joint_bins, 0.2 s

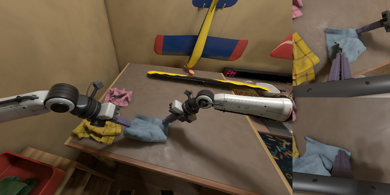R joints 80 50 -102 107 -90 46 65, 450 -106 797, 11 48 -87, -19 -85 -50, 0. L joints 77 59 -83 132 79 -59 63, 381 88 900, 20 -50 -84, -23 -86 46, 2. Torso joints 328. Base. Head 0 45. Camera 151 0 1300, 71 0 -71, 0 -100 0

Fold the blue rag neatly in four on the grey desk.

128 128 128 128 128 128 128 1 130 112 125 109 134 119 120 0 128 128 128 128 128 128
